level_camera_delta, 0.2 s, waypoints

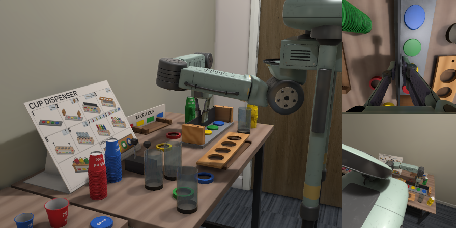R 130 438 1540, 0 100 0, 88 0 -47, 14. Base. Camera 507, 0 26 96, 100 1 0

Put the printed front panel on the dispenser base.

R500476500 B500500500
